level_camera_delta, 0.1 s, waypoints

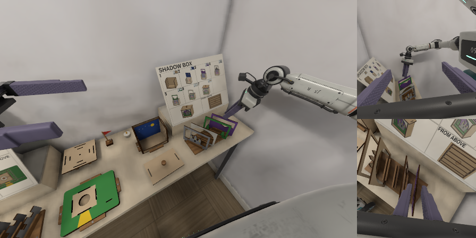R 250 415 458, -34 91 22, 52 0 85, 24. L -203 130 175, 96 7 28, 28 -2 -96, 128. Base. Camera 557, 0 70 72, 100 0 0

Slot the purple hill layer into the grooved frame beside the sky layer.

R500526500500499500500 L501500500500500500500
